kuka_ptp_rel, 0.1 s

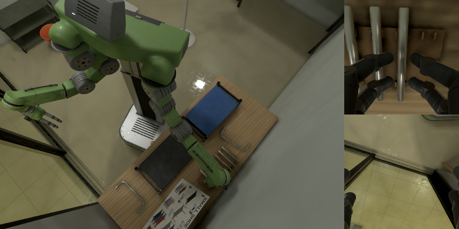R joints 33 -37 93 62 107 163 -17, 370 -386 240, 0 0 -100, 0 100 0, 126, tips 18 -74 147, 18 74 147, -18 74 147, -18 -74 147. L joints 64 6 41 44 36 -111 131, 290 619 42, 0 0 -100, 93 -37 0, 20, tips 19 18 147, 18 -18 146, -18 -18 147, -18 17 146. Torso joints 714. Base. Camera 437 383 1303, -33 -11 -94, -39 92 3

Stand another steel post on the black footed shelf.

L: PTP_REL {A1 0.11, A2 0.49, A3 -0.93, A4 -0.41, A5 -0.59, A6 1.20, A7 -0.70}
L: GRIP(19.6)
